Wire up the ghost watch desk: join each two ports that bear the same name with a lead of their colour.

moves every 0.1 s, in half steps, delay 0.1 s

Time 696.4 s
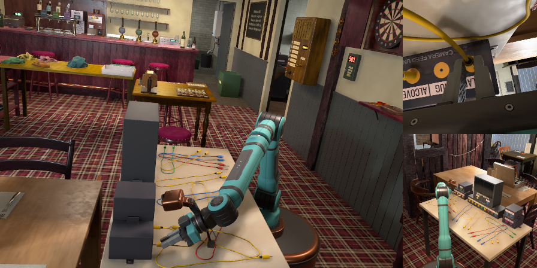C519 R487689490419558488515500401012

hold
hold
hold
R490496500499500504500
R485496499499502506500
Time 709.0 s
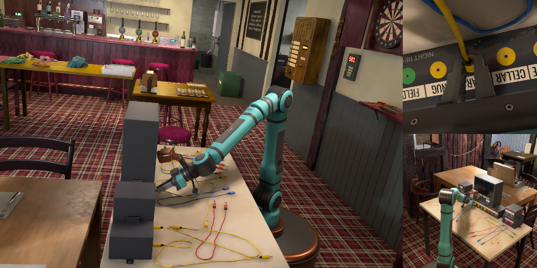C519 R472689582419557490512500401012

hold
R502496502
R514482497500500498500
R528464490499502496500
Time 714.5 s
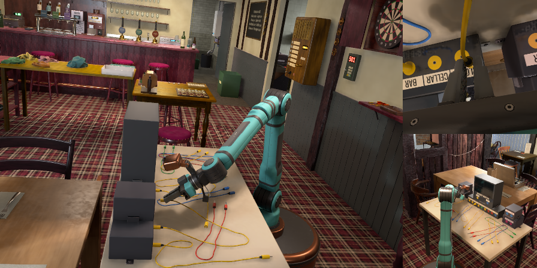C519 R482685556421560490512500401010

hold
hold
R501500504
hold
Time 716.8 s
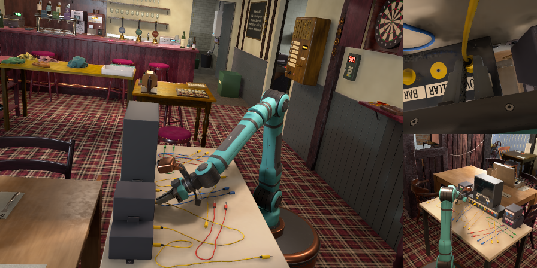C519 R475689557419558491512500401010

R496496501498500502500
R506496501500500500500
R507496503
R507496503
hold
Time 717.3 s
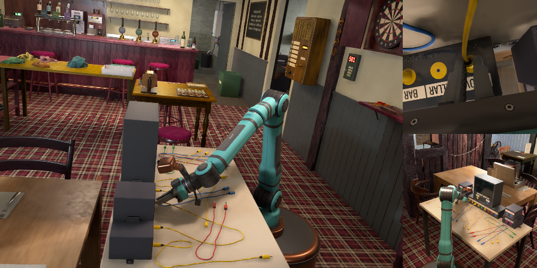C519 R475689557419558491511500401010

hold
hold
R503496503500500500521
hold
hold
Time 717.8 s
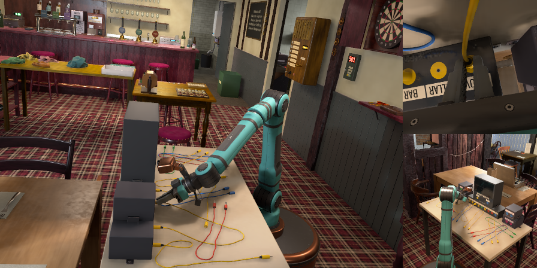C519 R476689557419558491512500401017

R502494502
R517482503500498498500
R533466501501492494500
R553452499501480487500
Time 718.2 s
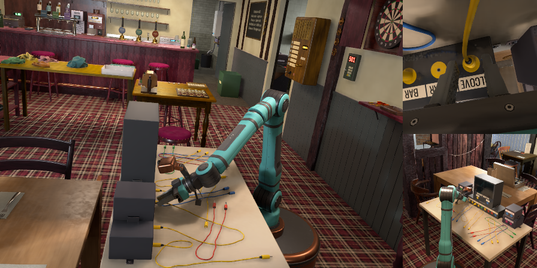C519 R476689557419558491512500401031

R564450494503470483500
R569460489504460481500
R571472487504452483500
R568484483505448485500
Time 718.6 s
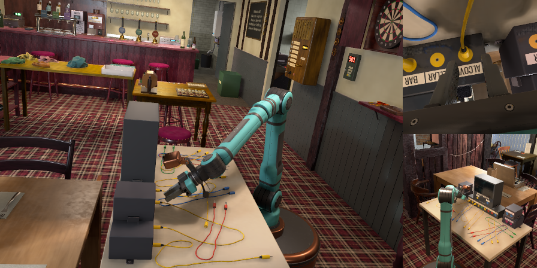C519 R483683557424563484521501402031

R568492483504446489500
R568494481502444491500
R568498481503444493500
R566498482503444493500
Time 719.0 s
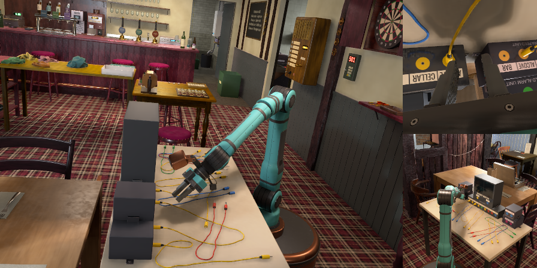C519 R493681554435569467546501411031

R566500482505444493500
R566502482505444493500
R568500481505444495500
R570500481505444495500
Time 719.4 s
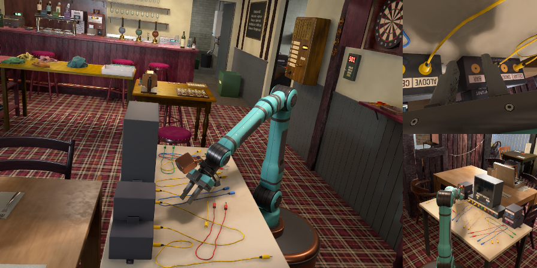C519 R504682551452573451572501430031

R570500481505444495500
R570500481505444495500
R570500481505444495500
R570500481505444497500
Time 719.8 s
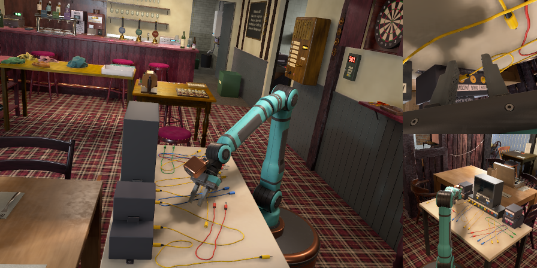C519 R514682548469575442588500453031

R566500484507446496500
R558500485506452499500
R547500490506462499500
hold
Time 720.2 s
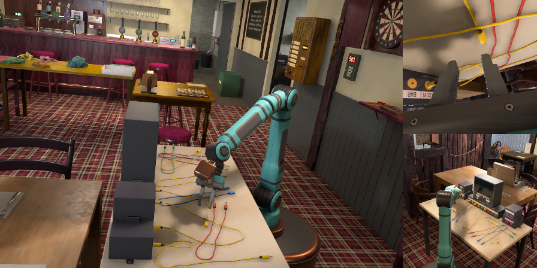C519 R523682545484577439597500476031

R518498498502488498500
hold
hold
hold
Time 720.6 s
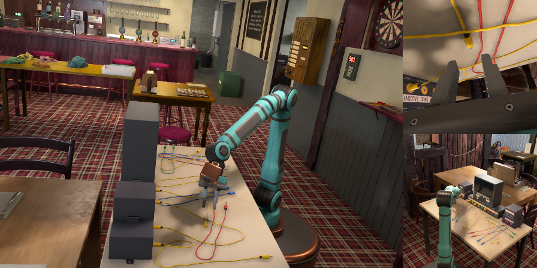C519 R528683544493579439599500489031

hold
R499508494492498502493
R497522484484498501500
R494540471472498504500
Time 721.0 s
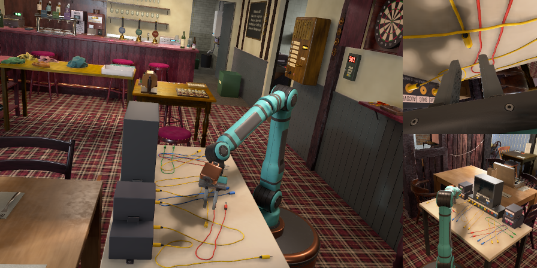C519 R528683544493578438599500489024

R492554463464498504500
R493558469466500503500
R494558481472500504500
R494542493
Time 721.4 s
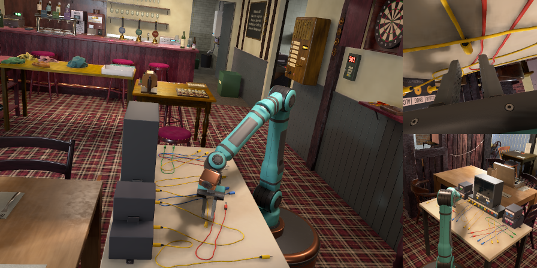C519 R527691538493567426600499491024

hold
hold
R500500502498500500500
hold
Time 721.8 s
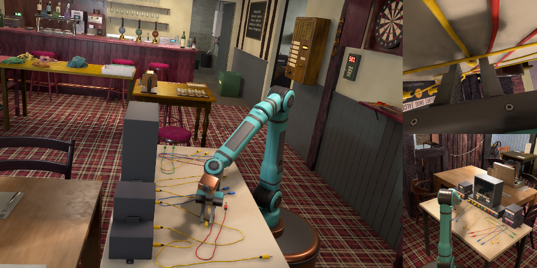C519 R526696538492563422600500490024

hold
hold
R500496502500500500475
hold
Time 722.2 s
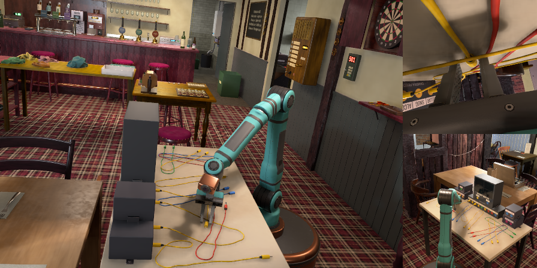C519 R526696538492562422600500490022

hold
hold
hold
R502498502
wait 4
R502498502
hold
hold
R498476500502504500500
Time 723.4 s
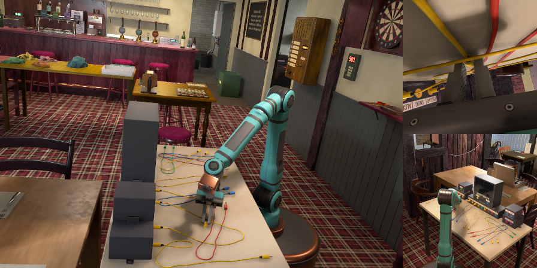C519 R526696538492562422600500490012

R491454498504510499500
R478430494506522499500
R463420491510534498500
R452428488508546498500
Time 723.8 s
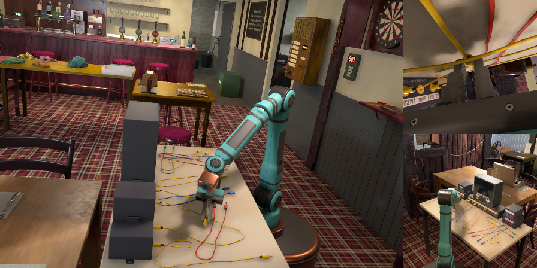C519 R525691537490564424599500487012

R446446487506552499500
R446466487502552502500
R448480489500550502500
R452486488498544502500
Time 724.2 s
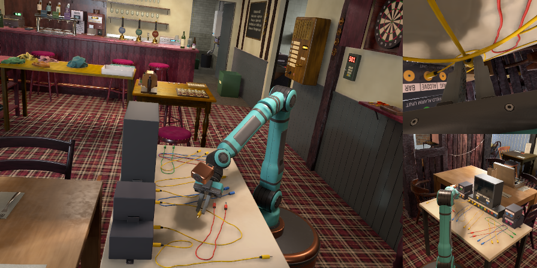C519 R518683535473567431593499463012

R459490490498540500500
R463492491498534500500
R468494493498532500500
R468496493500532500500
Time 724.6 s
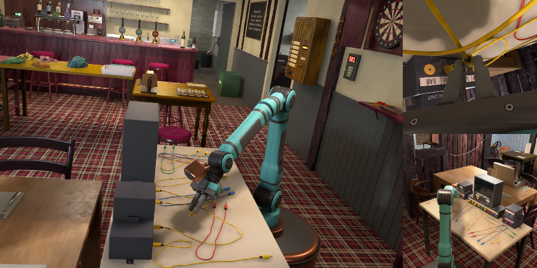C519 R511682534459567438583500444012

R464498493500536500500
R458496493500542500500
R449496490500548502500
R445494489500554502500
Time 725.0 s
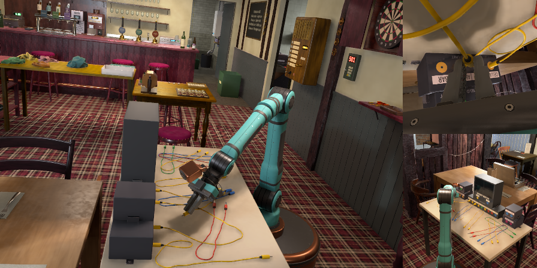C519 R506682532449567446572499431012

R440494488498556502500
R440492488498558502500
R440494488499558504500
R442498488499558504500
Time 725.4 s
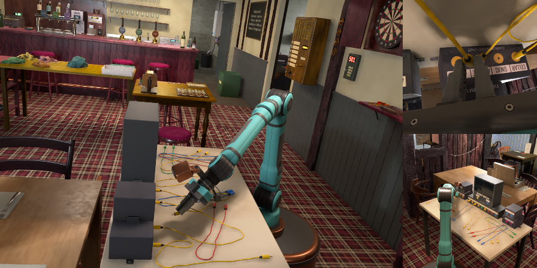C519 R497682530436567462551500414012

R447508489498556509500
R451516490496550511500
R459530492498538511500
R471540496498526509500
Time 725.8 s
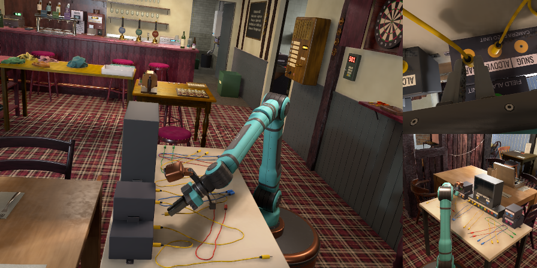C519 R489683528426565482524500403012

R483534497
R492522502
hold
hold
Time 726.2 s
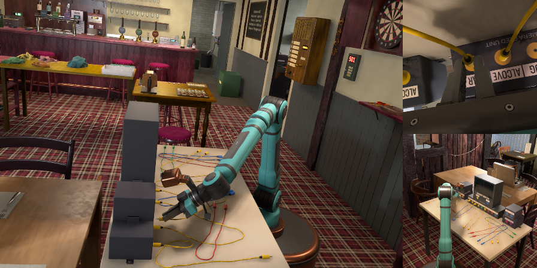C519 R485688527422562490513500401012

R500498502
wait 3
R500496502
hold
hold
R494496501
R490494500
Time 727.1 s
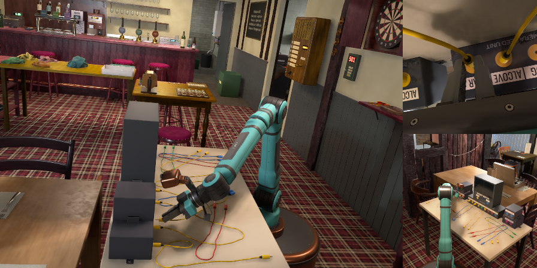C519 R485689527422562490513500401012

R485494499
R484496499500500502500
R482496500499500506500
R480496500500500508500
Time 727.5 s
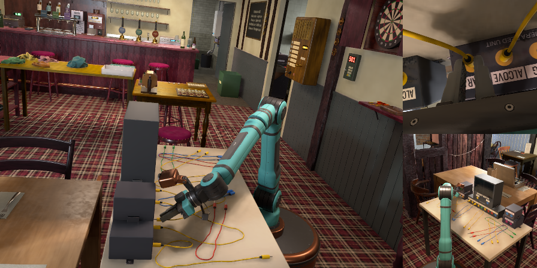C519 R482688527422562490513500401012

R484496499498500509500
hold
hold
hold
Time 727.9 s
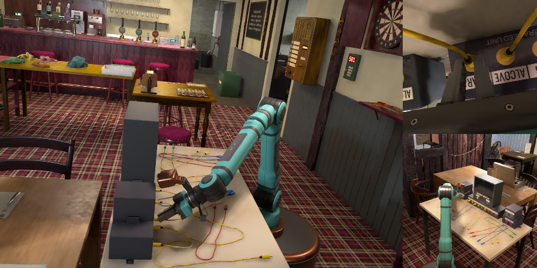C519 R480689527420560490512500401012

hold
R489494498499500504500
R483494497500502508500
R481494498
R484494499
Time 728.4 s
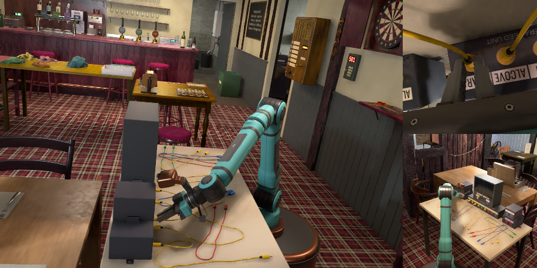C519 R480689527420559490512500401012

R485494499
hold
hold
R498494500499500504500
R506496501500500502500
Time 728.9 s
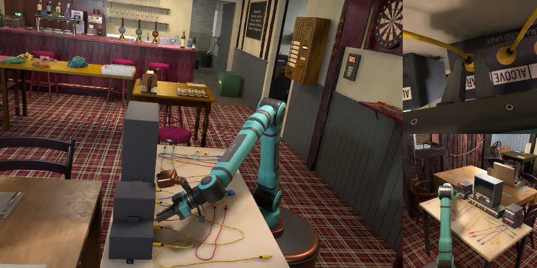C519 R479689527419559491511501401012

R509496502
R507496503500500500500
hold
hold
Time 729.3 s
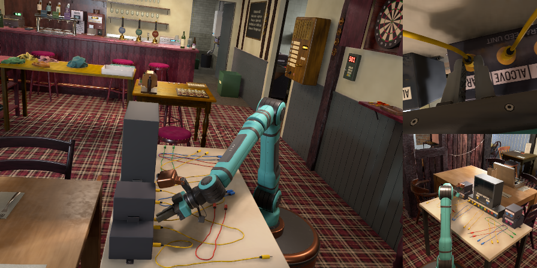C519 R479689527419559491511501401012

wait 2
R505496503500500500519
R502496502
hold
R502494502
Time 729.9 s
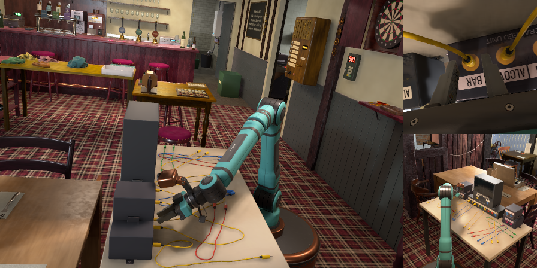C519 R480688527419558491511501401031

R517482503500496498500
R535466503501492496500
R551454499502480489500
R562452495503470483500
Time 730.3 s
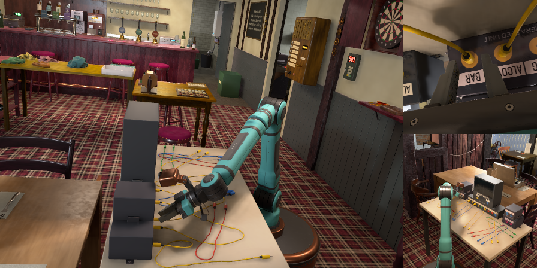C519 R482686527420559490513501401031

R563462489504458483500
R564472484503450485500
R559484481502446489500
R557490482501444494500
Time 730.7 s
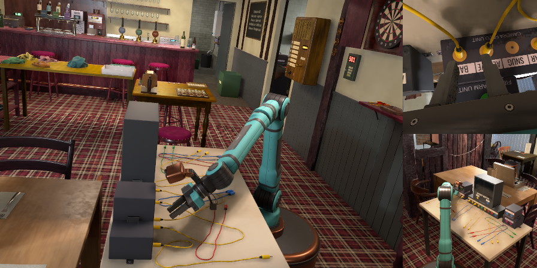C519 R490681525428566478530501405031

R555494480501444496500
R553496480501444496500
R553496480501444496500
R551498481501444496500
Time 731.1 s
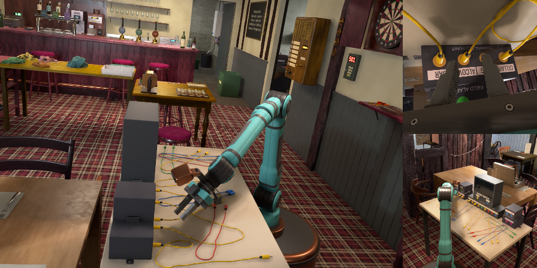C519 R500681521441569458559501419031

R551498481502444498500
R549496481500444498500
R549496481500446498500
R549498481502446498500
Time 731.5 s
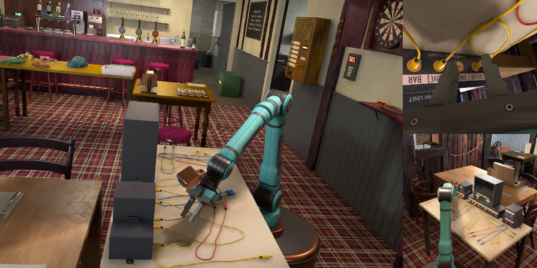C519 R507681518456570444579501439031

R551498481502446500500
R553498478502444500500
R555496478500442500500
R555496478500442498500
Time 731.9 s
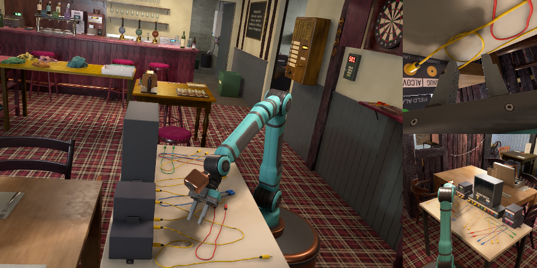C519 R514681515473571435593501463031

R555496480502442498500
R553496480502442498500
R554496482502442500500
R554496482502442500500
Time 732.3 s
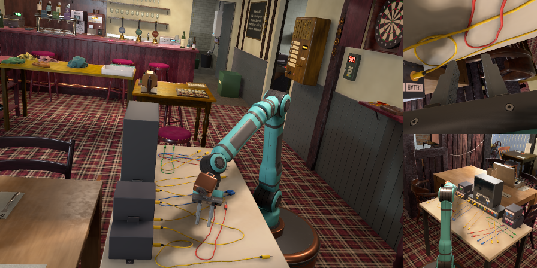C519 R522681512494572431600501492031

R554498482502444500500
R554498482502444500500
R554498482502444500500
R554498484502442500500
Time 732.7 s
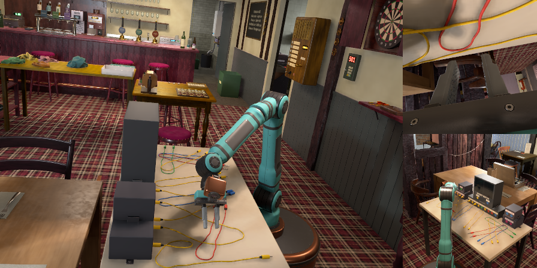C519 R529682509511573432598501517031

R554498484504442499500
R554500484504444499500
R554498484502444502500
R552498485502444502500
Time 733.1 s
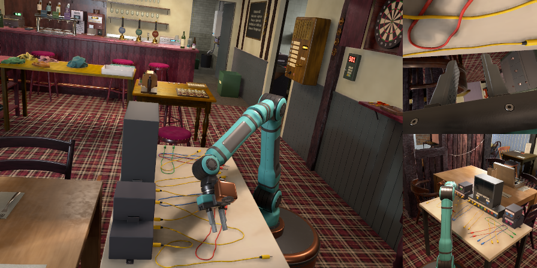C519 R538682506532574441587500548031

R552498487502444502500
R552498485502444502500
R552498487502444500500
R552496485502444502500
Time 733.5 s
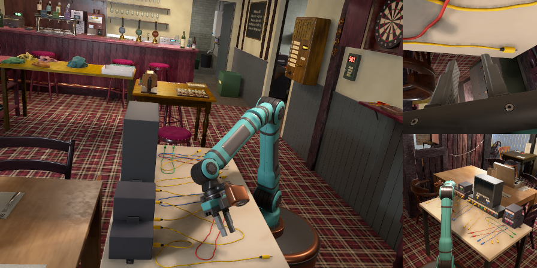C519 R545682504545575452572501569031

R552498487502444502500
R554498484502444502500
R552500487502444502500
R552498485502444502500
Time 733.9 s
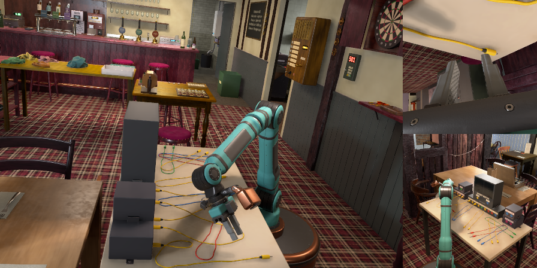C519 R553682501557576470546501589031

R552498487502444502500
R550498487500444502500
R550498487500444502500
R550498487500444502500
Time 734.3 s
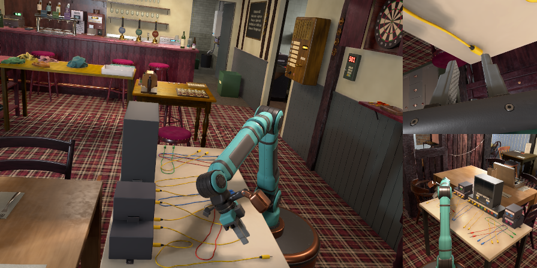C519 R561682499562577488519500598031

R548498488500444502500
R548498488500446502500
R541498489500452502500
R535498491500460502500
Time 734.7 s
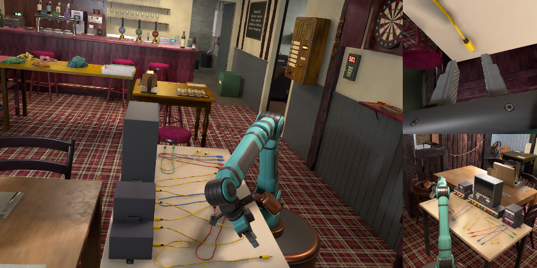C519 R568683496562578506490500600031

R523498495500474502500
hold
R506496501500494500500
R502496502
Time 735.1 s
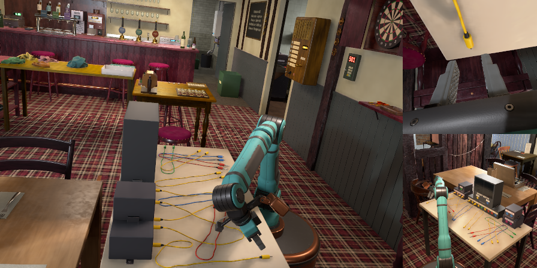C519 R571683495560579515476500597031

hold
hold
R507504503501500494500
R511512506503500487500
R520524508506500478500
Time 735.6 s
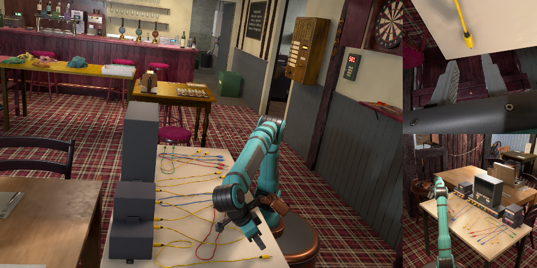C519 R572683495560578515476500597031

R527536511508500470500
R531544512509500465500
R531550510509500465500
R524548507508500472500
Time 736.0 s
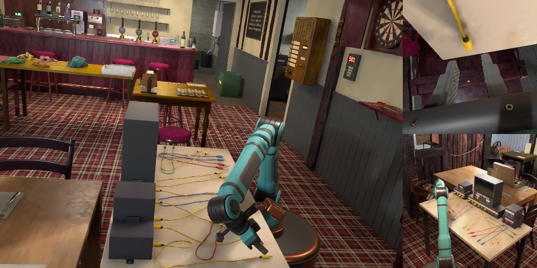C519 R575689496571568518476500597031

R515544505506500478500
R509530504
hold
R503504503
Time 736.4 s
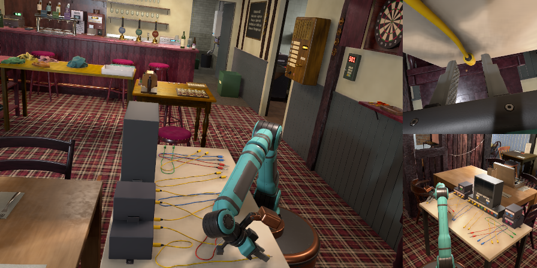C519 R578696497579559520476500597031

hold
R500498502
hold
R500498502500500500469
hold
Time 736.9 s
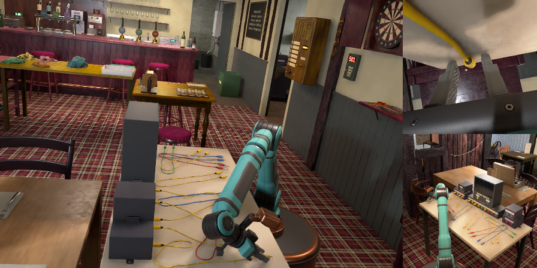C519 R578696497579558520476500597030

hold
hold
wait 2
R499476504498502502500
R493454508497508505500
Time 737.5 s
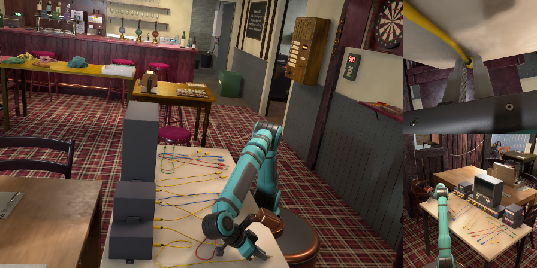C519 R578696497579558520476500597010

R483430518496518511500
R473418526497530517500
R462428533497542517500
R453442537499548515500
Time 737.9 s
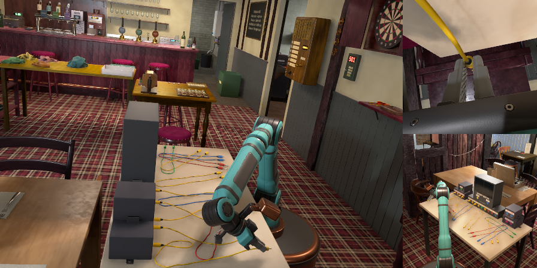C519 R575687499577562512485500599010

R449464540498552511500
R446480542499554506500
R446490542499554504500
R446494542500556502500
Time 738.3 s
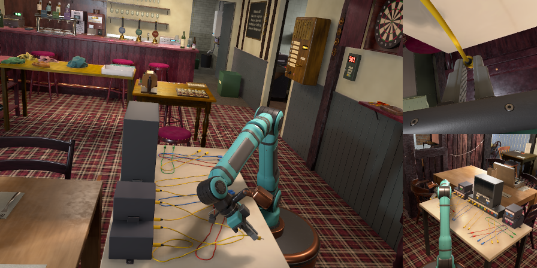C519 R568682505574566492511500599011

R446496542500556502500
R444496543500556500500
R444498543498554500500
R444496543498554500500
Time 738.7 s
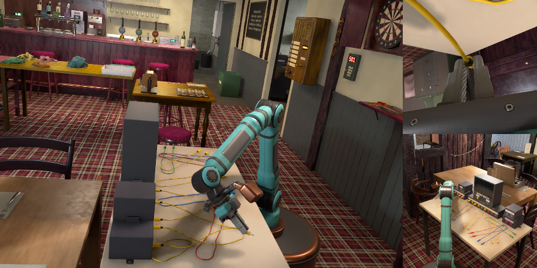C519 R559681511569567471539499592011

R444498543500554502500
R444498545500556502500
R444496545500556502500
R444496545500556502500
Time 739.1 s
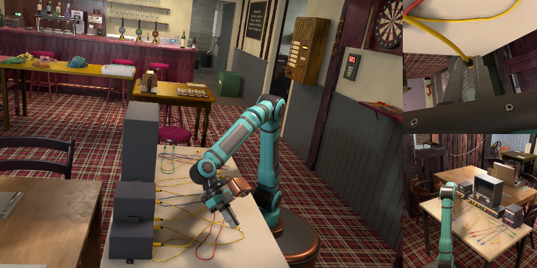C519 R551682517558567453563500577011

R444496543500554502500
R442496543498554500500
R442498545498554500500
R442498545498556500500
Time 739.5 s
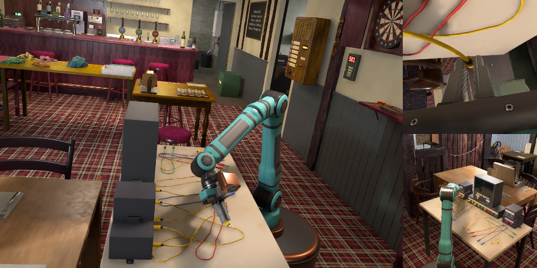C519 R542681523542567439582500557011

R442496545500556502500
R444496545500556502500
R444496545500556502500
R442496545500556502500
